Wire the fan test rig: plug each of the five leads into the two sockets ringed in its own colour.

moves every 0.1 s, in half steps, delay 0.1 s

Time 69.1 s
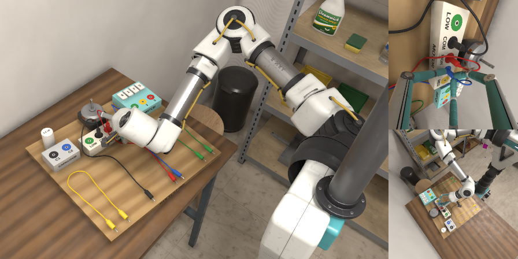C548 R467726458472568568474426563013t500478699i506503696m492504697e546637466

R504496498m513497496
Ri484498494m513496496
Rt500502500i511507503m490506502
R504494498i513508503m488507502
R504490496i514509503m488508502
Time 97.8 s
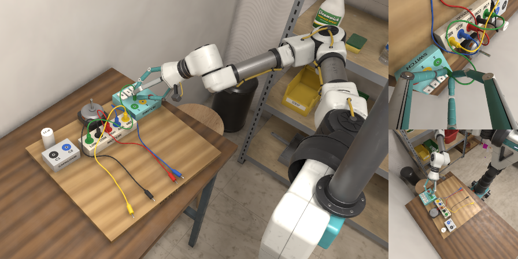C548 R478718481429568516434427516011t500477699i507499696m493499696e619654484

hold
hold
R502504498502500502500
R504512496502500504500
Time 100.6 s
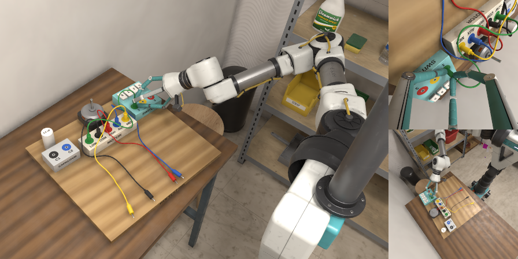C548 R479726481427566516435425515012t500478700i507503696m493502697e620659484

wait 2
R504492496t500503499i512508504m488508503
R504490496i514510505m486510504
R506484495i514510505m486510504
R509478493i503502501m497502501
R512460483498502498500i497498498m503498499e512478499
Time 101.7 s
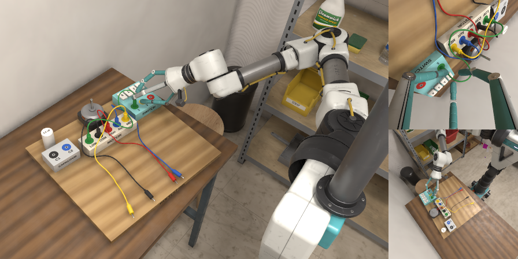C548 R482715474432572515431431522026t500480699i517510699m483510699e617651485

R498462392466522451500
R498472390464522452500e383432497
R498480390464522452500
R498488390464524452500
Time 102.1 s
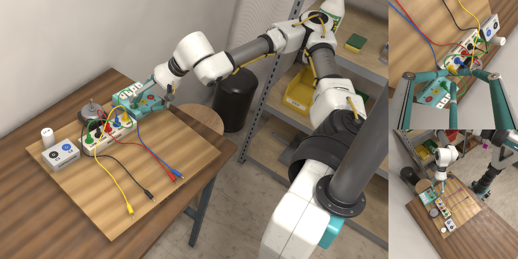C548 R483710456456590505420458544026t500480699i516510699m483510699e597640485

R496494390464524452500
R494500390462524452500
R492504390462522452500
R492510392462522452500e400494469
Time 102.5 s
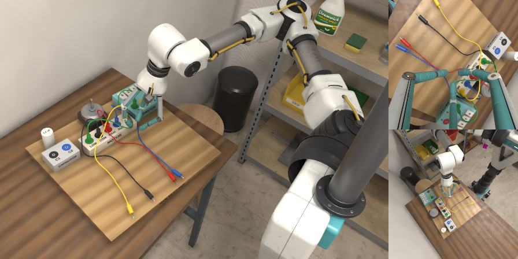C548 R484711436483598489421494561026t500480699i516510699m483510699e577635481

R492516394462522452500
R492524396464524452500
R492530396465524454500
R493538398465524454500
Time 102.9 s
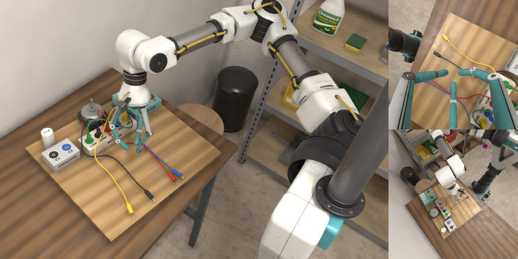C548 R484714416509594468434530569026t500480699i516510699m483510699e560637474

R493548402463524454500
R494560410463524454500
R495572420465522456500e442582464
R497578438476516468500
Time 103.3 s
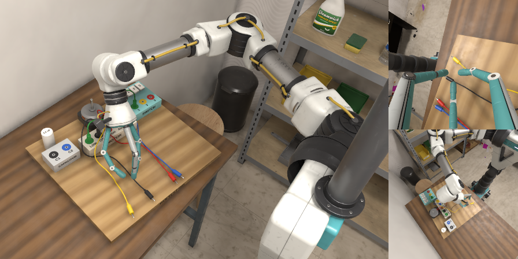C548 R484722398527579445457561567026t500480699i516510699m483510699e547650468

R499576458488508483500
R501552476
hold
hold
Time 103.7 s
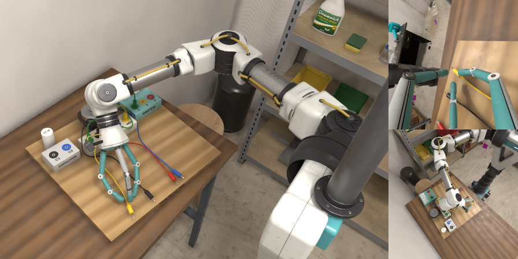C548 R484733390533571437468571563026t500480699i516510699m483510699e544657465

R502500498
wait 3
R500498498
R500500498
hold
hold
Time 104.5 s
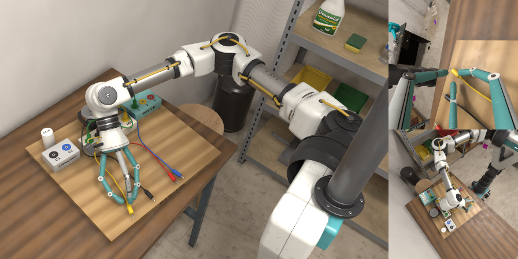C548 R484734390532571437468571563026t500480699i516510699m483510699e544657465

R500498498
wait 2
R502514496t500504500i496498500m504498500
R504528496
R504536496t500499500i500500501m500499500
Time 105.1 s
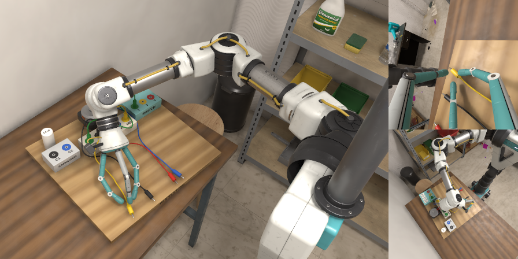C548 R484735390532571437468571563021t500483699i514508699m485509699e543659465

R502532496t500507498i491495497m510494497
R502520496t500502500i499499500m501499500
Rt500504499i493496498m506497498
Rt500498501i504504502m496504502
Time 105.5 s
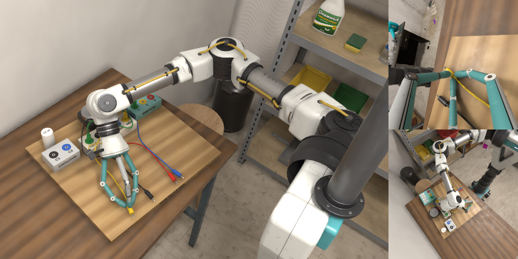C548 R484740390532571437468571563009t500487698i509504698m491504698e543661464

R502502496500500500500t500498501i505505502m495505502
Rt500498502i506506503m494506503
Rt500499501i507506503
Rt500493500i486493495m514493495
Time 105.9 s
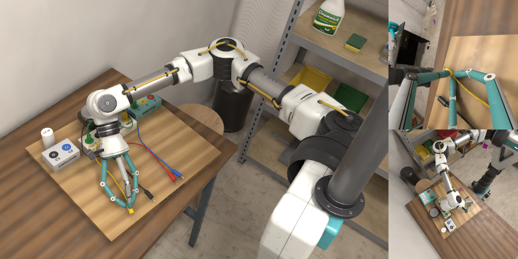C548 R484740390532571437468571563011t500485700i509504698m491504698e543661464

Ri480490491m520490491
Ri481492491m519492491
Ri483498493m517497493
Ri483500494m517500494
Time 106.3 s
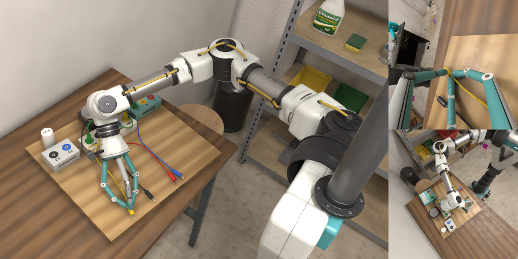C548 R484741390533571437468571563011t500478700i507498696m493498696e543662464

hold
hold
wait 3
R501474506
R502448516502498504500e509468511
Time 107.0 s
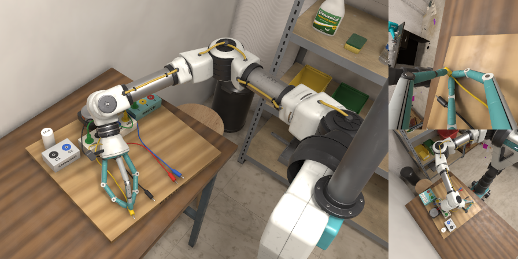C548 R484740390533571437468571563011t500478700i507499696m493499696e543661464

R502422536512492517500e525438523
R506414554523484530500e540418532
R508414570531478541500e552414536
R509420578535476544500e567418539
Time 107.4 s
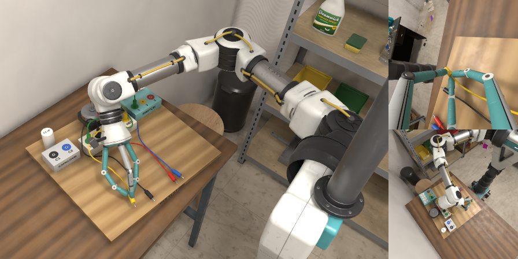C548 R484728398527579445456561566011t500478700i507499696m493499696e550648470

R507430584535476546500e575428538
R508436590535476546500
R511444593535476546500
R511450595535476546500
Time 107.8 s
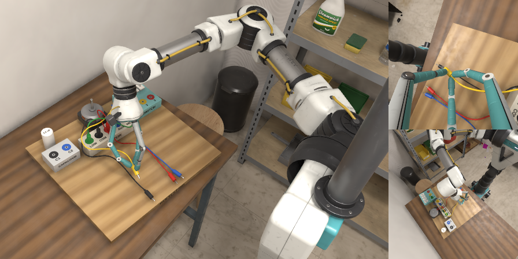C548 R484717415509594467433530568011t500478700i507499696m493499696e564637476

R511454595535476546500
R509458598537476546500
R509464598537478546500e610500530
R509470600537478546500e616510527
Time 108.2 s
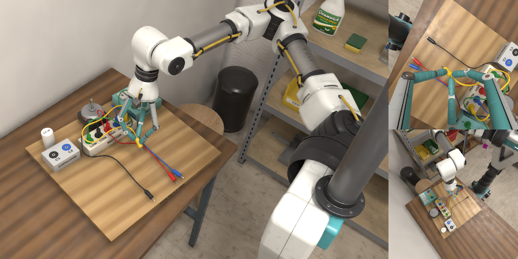C548 R484709437481598491419490558011t500478700i507499696m493499696e582634482

R511476601535476546500e623524524
R512480603535476546500
R512486605535476546500
R510494608536478548500
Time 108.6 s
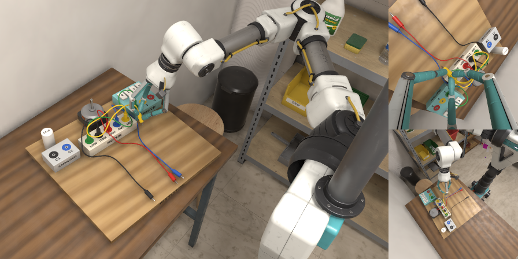C548 R484705457454589506420456541011t500478700i507499696m493499696e603639485

R510502608538478548500
R510514610535478546500
R510532608528482533500
R508552606516490520500
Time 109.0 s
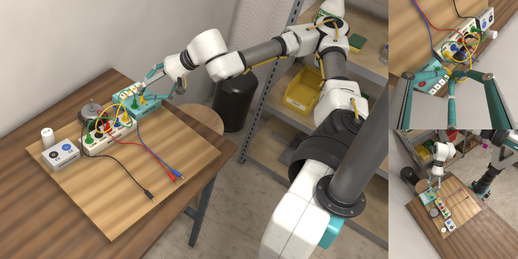C548 R485707477431571515431430519011t500478700i507499696m493499696e624650483

R503564578
R499566548e512516499
R500544518e502508500
R501520506
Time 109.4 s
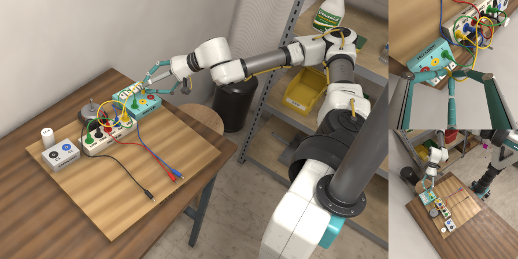C548 R485717488429568516434427516011t500478700i507499696m493499696e627654483

hold
hold
hold
hold
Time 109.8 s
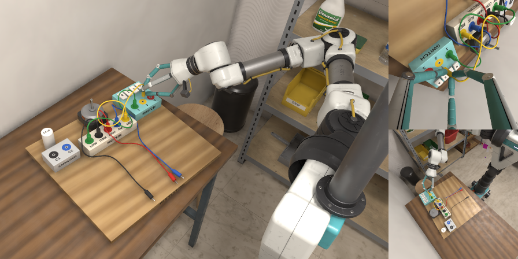C548 R485718488428568516434427516011t500478700i507499696m493499696e627654483

hold
R500496496
R500494496
hold
hold
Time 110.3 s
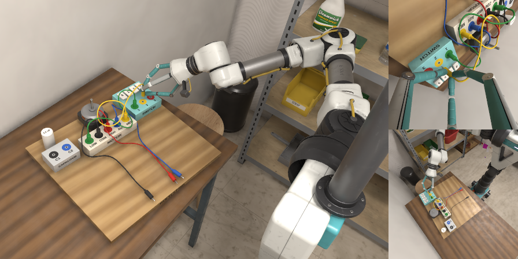C548 R485718488428568516434427516011t500478700i507499696m493499696e626653483

hold
hold
R502510496498500504500
R504520496499500506500
R504522496499500506500
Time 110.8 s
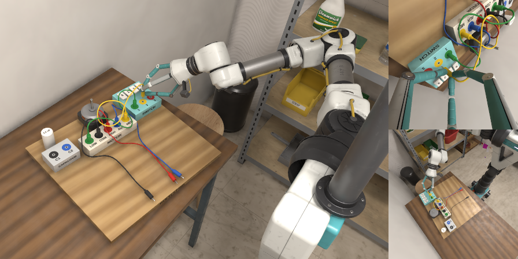C548 R485720488427567515435426516011t500478700i507499696m493499696e627654483

R502516496
R502512496
R504514496
R506516495
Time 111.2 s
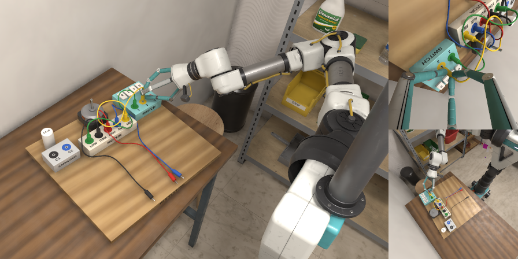C548 R485723488426566515436425517011t500478700i507500697m493500696e628656482

R506520495
R506524495
R508528497
R508526497
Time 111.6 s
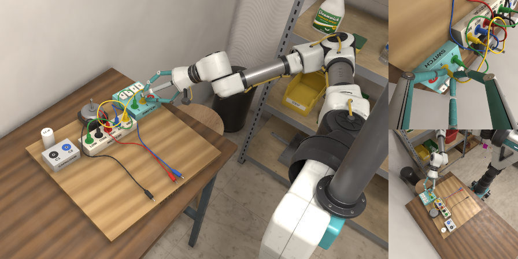C548 R486725488426565515437424516012t500478700i507503697m493504697e628657482

R508530497
R506532497
R506532499
R506528497
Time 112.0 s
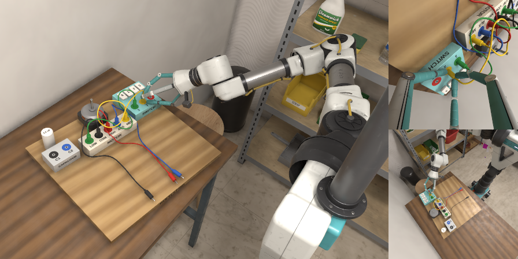C548 R486727487425565515437424516016t500478700i507508697m493508697e629658482

Ri483490493m517489493
R500514498m517489493
R496502500t500499500i483489493
R494492501
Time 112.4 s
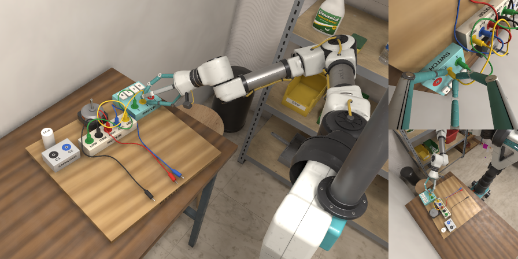C548 R487727487425565515437424516016t500478700i507508697m493508697e629658482

R494488499i483491493m517491493
hold
R500494496
hold
